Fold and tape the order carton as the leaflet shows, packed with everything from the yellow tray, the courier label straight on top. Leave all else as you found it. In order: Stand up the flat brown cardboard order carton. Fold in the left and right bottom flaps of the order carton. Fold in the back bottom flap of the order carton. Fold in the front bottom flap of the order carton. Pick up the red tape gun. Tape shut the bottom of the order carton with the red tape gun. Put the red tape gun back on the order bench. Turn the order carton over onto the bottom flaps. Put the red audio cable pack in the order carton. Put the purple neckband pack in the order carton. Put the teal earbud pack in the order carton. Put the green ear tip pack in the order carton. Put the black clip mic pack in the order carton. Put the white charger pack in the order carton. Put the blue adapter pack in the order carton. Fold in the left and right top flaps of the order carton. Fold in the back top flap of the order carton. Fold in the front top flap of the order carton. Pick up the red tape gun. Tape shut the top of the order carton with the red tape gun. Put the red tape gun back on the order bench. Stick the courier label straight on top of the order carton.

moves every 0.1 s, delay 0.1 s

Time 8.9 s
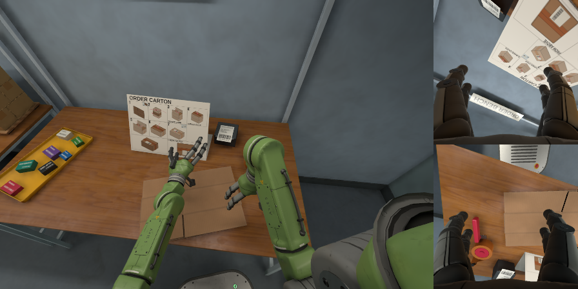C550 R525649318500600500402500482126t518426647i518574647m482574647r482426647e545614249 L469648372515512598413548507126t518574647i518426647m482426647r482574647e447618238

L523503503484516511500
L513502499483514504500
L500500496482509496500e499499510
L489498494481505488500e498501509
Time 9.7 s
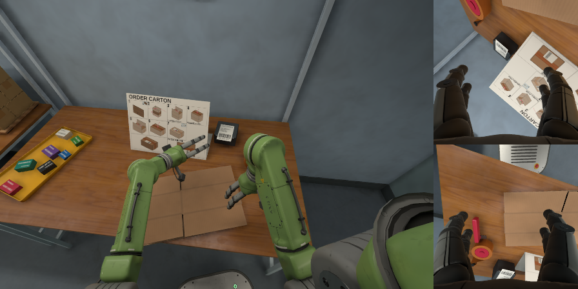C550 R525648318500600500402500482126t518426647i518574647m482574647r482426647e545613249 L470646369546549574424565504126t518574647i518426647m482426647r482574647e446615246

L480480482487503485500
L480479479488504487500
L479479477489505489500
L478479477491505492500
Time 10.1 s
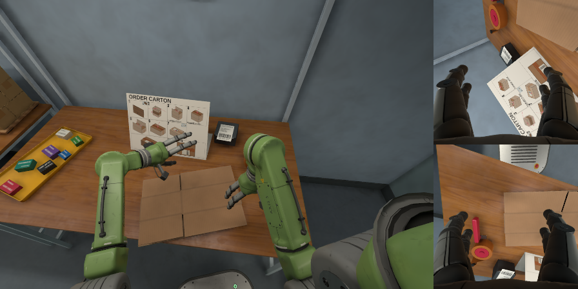C550 R525648318500600500402500482126t518426647i518574647m482574647r482426647e545613249 L461637361560551561439579493126t518574647i518426647m482426647r482574647e443610248

L478481477493505494500
L478483476494506496500
L478485477495505498500
L478487478495504499500
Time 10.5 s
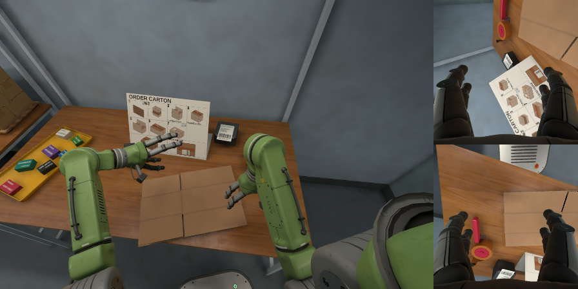C550 R525648318500600500402500482126t518426647i518574647m482574647r482426647e545613249 L452629351568551552445583490126t518574647i518426647m482426647r482574647e441610249

L478490479496504501500
L479492480497503502500
L480493482498503502500
L481494484498502503500
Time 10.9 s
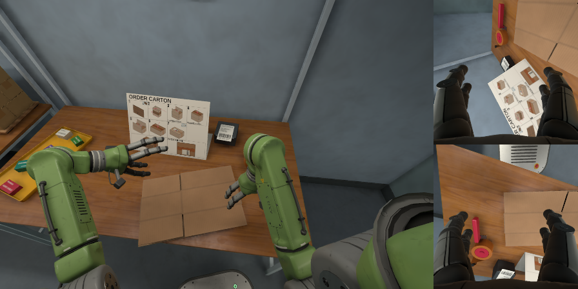C550 R525648318500600500402500482126t518426647i518574647m482574647r482426647e545613249 L443625342570555546444582489126t518574647i518426647m482426647r482574647e438609249

L482495486498501503500
L484496487499501503500
L486497489500501503500
L489497491500501503500
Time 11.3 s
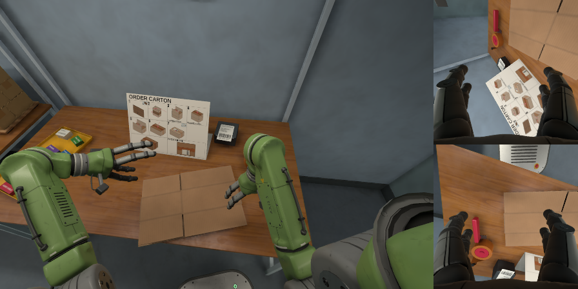C550 R525648318500600500402500482126t518426647i518574647m482574647r482426647e545613249 L435623336568558544440579488126t518574647i518426647m482426647r482574647e436609249

L491498493499500503500
L493499494499500502500
L496498496
hold
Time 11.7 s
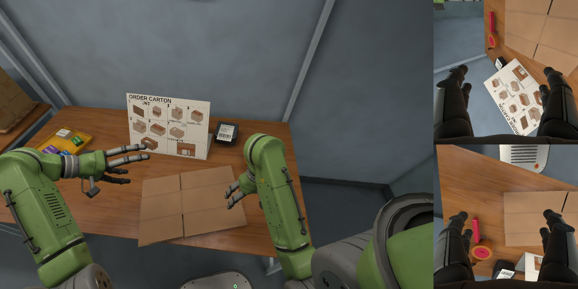C550 R525648318500600500402500482126t518426647i518574647m482574647r482426647e545613249 L431623334566561543437577488126t518574647i518426647m482426647r482574647e435609249

hold
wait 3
L501499498
hold
hold
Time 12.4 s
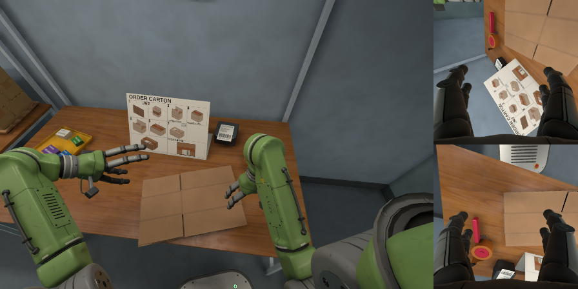C550 R525648318500600500402500482126t518426647i518574647m482574647r482426647e545613249 L431623333566561543437577488126t518574647i518426647m482426647r482574647e435609249

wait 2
R502501500500499499500
R506502501501499497500
R509504502502498495500
R513506503502496493500
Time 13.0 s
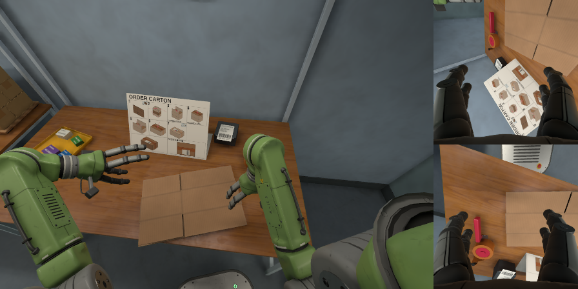C550 R527649318503600501402503481126t518426647i518574647m482574647r482426647e545613249 L431623333566561543437577488126t518574647i518426647m482426647r482574647e435609249

R517507505502495491500
R520508507503494488500
R523508508503493486500
R526507510504491484500e501503498
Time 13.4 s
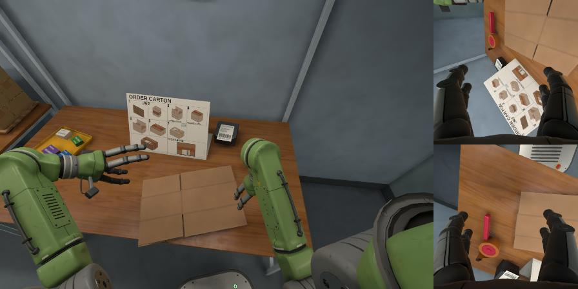C550 R535652321518598505405518473126t518426647i518574647m482574647r482426647e545615249 L431623333566561543437577488126t518574647i518426647m482426647r482574647e435609249

R529506512504490482500
R531504513504489479500
R531501516504487477500
R531498519504485475500
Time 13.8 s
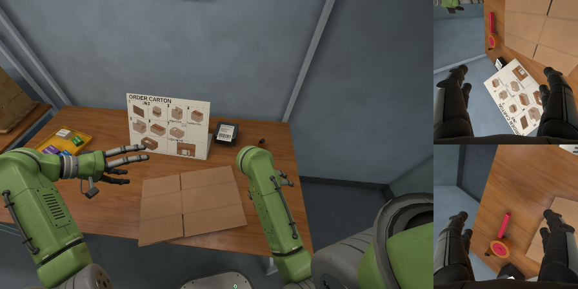C550 R550654328546587516423549459126t518426647i518574647m482574647r482426647e545619248 L431623333566561543437577488126t518574647i518426647m482426647r482574647e435609249

R529494522504483474500
R526489524503481471500
R520484527503480469500
R513481529502478468500
